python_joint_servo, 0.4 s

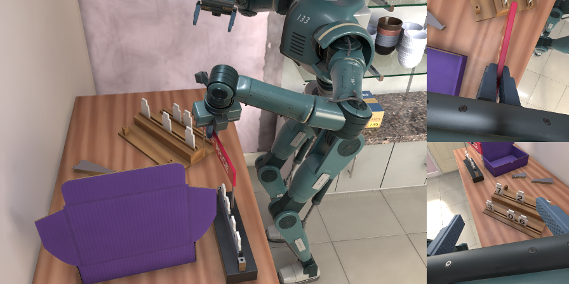R joints 39 60 -16 134 -78 61 -19, 377 -118 327, 32 85 -43, 95 -29 14, 110. L joints 86 74 -70 89 -71 97 -62, 451 391 248, 6 -37 -93, -99 -16 0, 6. Torso joints 430. Base. Camera 578 1291 925, -11 -78 -61, -99 14 0
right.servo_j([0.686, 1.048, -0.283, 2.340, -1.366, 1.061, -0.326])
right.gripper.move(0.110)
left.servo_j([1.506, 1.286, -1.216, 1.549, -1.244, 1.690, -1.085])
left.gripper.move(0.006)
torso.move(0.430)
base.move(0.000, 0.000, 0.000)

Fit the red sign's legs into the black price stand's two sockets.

left.servo_j([1.450, 1.354, -1.207, 1.278, -1.276, 1.797, -1.524])
left.gripper.move(0.000)
